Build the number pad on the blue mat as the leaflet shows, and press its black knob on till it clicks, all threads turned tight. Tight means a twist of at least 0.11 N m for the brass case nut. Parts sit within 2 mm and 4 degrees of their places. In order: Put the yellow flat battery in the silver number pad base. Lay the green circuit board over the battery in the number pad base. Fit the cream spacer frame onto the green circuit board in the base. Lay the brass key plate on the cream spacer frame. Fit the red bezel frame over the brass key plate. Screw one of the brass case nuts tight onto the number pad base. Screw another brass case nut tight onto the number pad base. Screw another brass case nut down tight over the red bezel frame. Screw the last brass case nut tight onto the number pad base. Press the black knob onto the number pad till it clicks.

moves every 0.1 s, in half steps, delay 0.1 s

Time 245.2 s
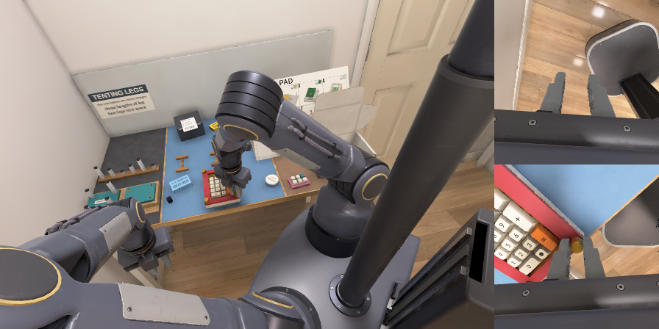C545 R473675386499600500587501450015e495558338 L429658317500600500591500541027e448548260

R503500500501576499509
hold
hold
hold
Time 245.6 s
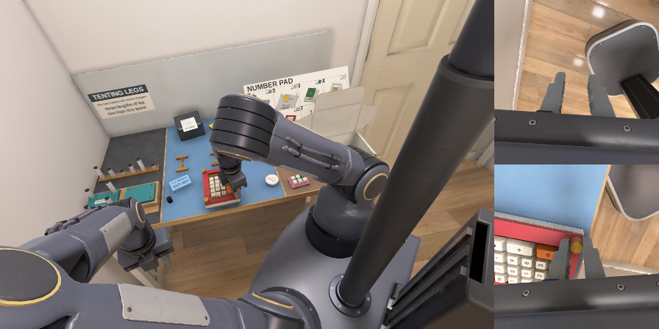C545 R473675386500600500547500412019e492563332 L429658317500600500591500541027e448548260

hold
R503498500500492500500
R503498500500452500500
R503498500500406500500e515474536
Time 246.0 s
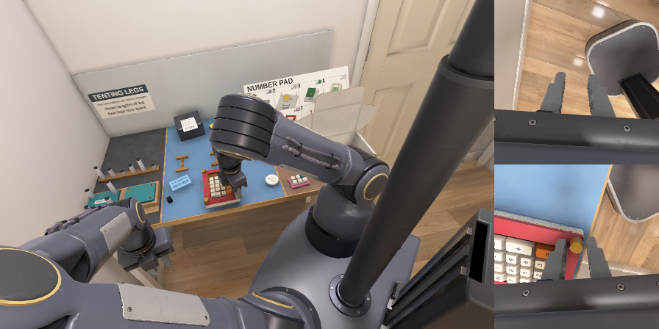C545 R473675386500600500551500414024e492563332 L429659317500600500591500541027e448548260

R503500500500380500500
R503500500500378500500
R503498500500378500500
R501498501500378500500e523474553
